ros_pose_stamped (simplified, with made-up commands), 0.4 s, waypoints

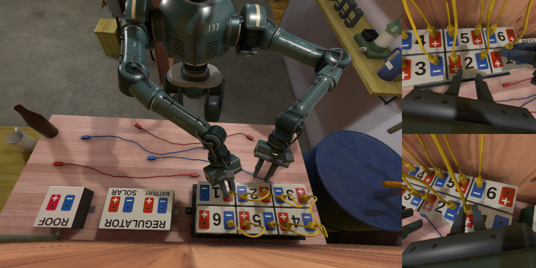R 634 134 218, 56 32 -77, 50 -87 0, 17. L 577 251 224, 56 -20 -81, -34 -94 0, 31. Base. Camera 767 6 836, -49 4 -87, -2 100 6
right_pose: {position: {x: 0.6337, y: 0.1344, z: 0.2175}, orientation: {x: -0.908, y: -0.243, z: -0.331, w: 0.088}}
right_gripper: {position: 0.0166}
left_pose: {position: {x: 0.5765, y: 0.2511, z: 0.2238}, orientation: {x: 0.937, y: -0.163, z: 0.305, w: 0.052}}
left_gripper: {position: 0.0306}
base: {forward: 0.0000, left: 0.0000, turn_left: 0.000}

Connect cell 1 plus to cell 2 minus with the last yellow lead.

right_pose: {position: {x: 0.6342, y: 0.1362, z: 0.2133}, orientation: {x: -0.907, y: -0.243, z: -0.331, w: 0.088}}
right_gripper: {position: 0.0000}
left_pose: {position: {x: 0.5728, y: 0.2557, z: 0.2225}, orientation: {x: 0.937, y: -0.164, z: 0.305, w: 0.052}}
